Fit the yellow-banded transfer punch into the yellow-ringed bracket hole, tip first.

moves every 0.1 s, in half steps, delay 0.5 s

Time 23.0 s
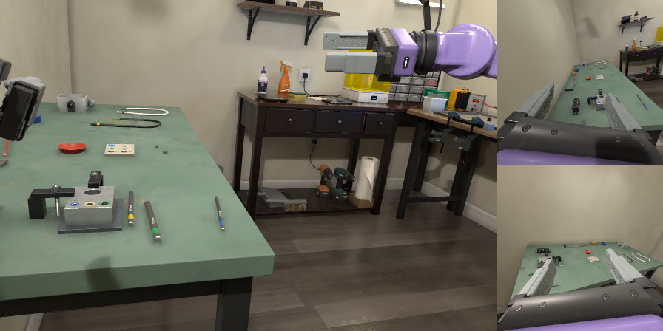C518 R530501415401507512509469595094e665510390 L449509317462507592588535533094e497463199

hold
R493504498501498497500
R483512493505496496500 L502500499
R464528487511492490500 L504502501499502498500
R445544477519488481500 L504502501499504496500
R432554471527484474500 L507504502499506496500
R430558465531482468500 L507504502499506496500
R436558463533480467500 L507504502499504496500
R444556461533480467500 L506502500499504496500
R450552460533478467500 L504500501
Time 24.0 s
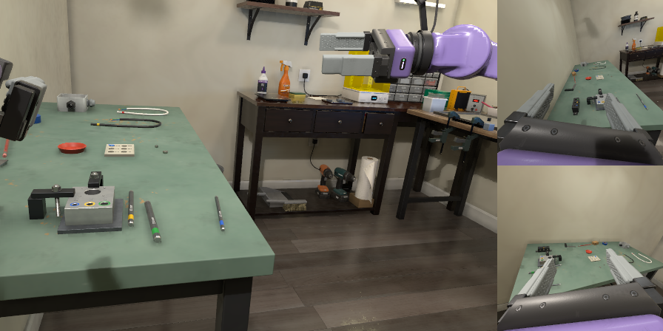C518 R527503414401509510507467594094e663510393 L449509317462507592588535533094e497463199

R454548459533478467500
R457548462532478465500
R459546462532478465500
R463544462532480465500
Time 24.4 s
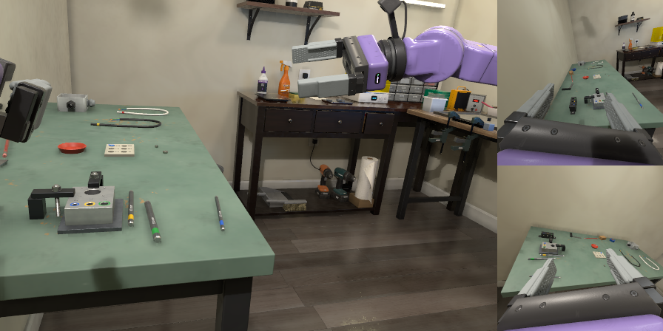C518 R517512410403523503492453588094e654504404 L450510317465509593589533530094e497463199

R466542463533480467500
R468542465533480467500
R469540466533478467500
R471540466533478467500
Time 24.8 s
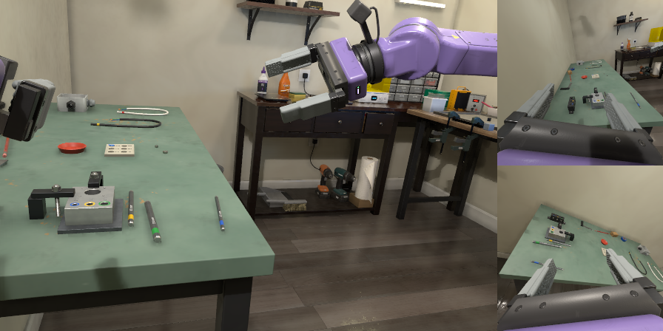C518 R509520403408540498473442576094e643494414 L451510317466509594590532529094e497463199

R471538466533478467500
R473538467533478467500
R473536467533478467500
R474534469533478467500
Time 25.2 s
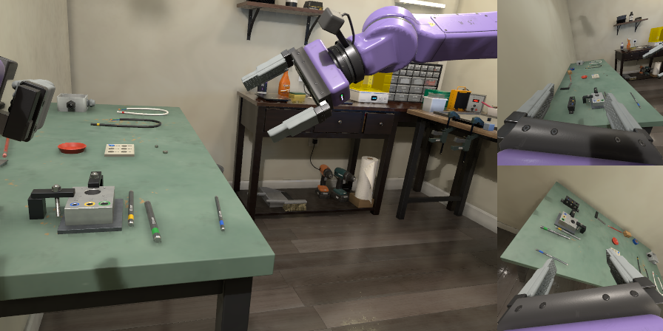C518 R503526398417556496454436561094e629484419 L451510317466509594590532529094e497463199

R475534471533480467500
R475532471533480467500
R477532472533480467500
R476532475533478467500
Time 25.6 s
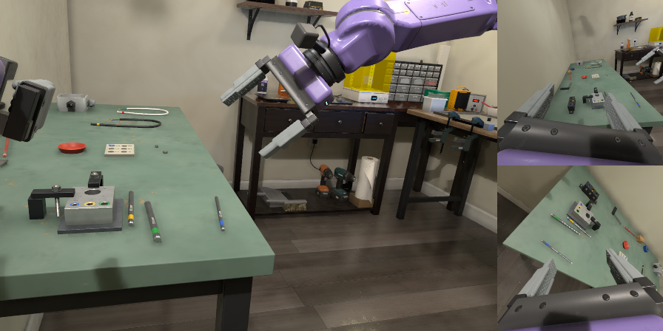C518 R498533393429571498436437543094e614474421 L451510317466509594590532529094e497463199

R477532476533478467488
R477532476533478467500
R477530478533478467486
R476530479533478467500
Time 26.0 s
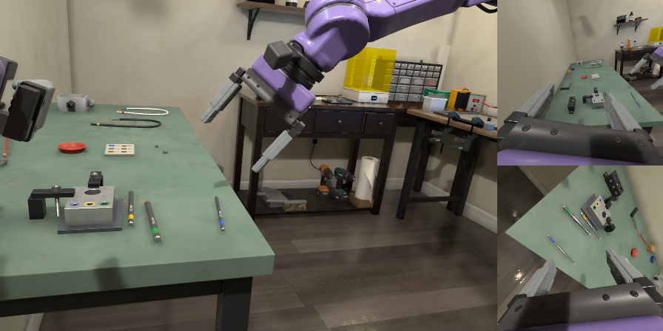C518 R494538388443582505421444524094e598465418 L451510317466510594590532529094e497463199

R474528482533478467488
R473528484533480467500
R472528487533480467488
R469528492533478467500
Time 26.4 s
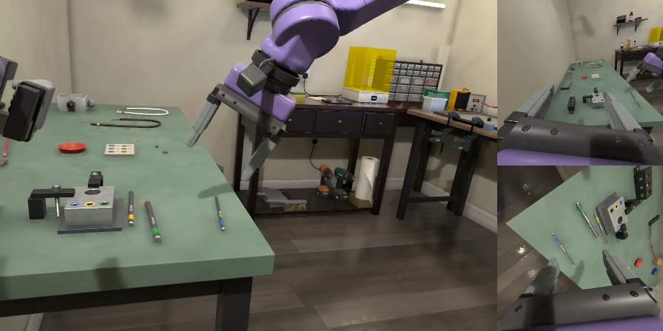C518 R491544384457589514410456505082e582458410 L451510317466510594590532529094e497463199

R465528498533478467488
R461526503527482474500
R459524510519488483500
R466518512
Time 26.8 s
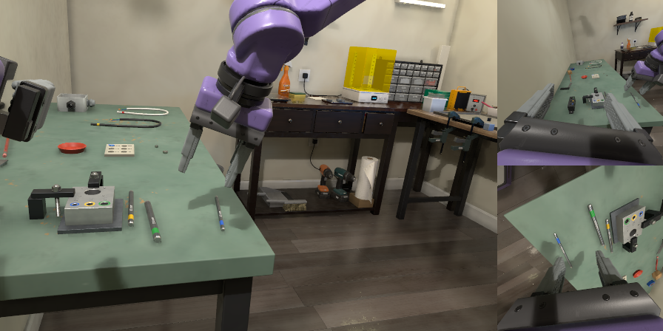C518 R487548381472592526404474488058e567456400 L451510317466509594590532529094e497463199

R479512512505496496500
hold
hold
hold
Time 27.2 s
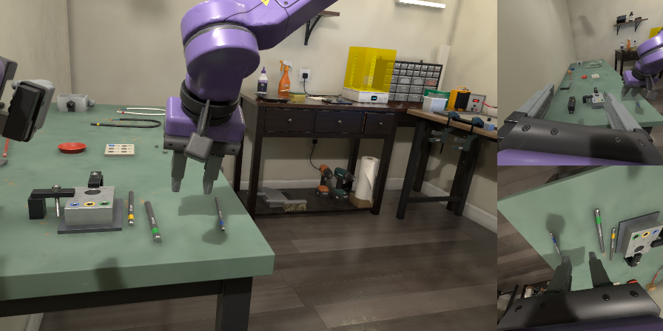C518 R481553381484590540403495474034e555458388 L451510317466509594590532529094e497463199

R496500501500500500497
R484500510
R468498522500500500496
R446498540
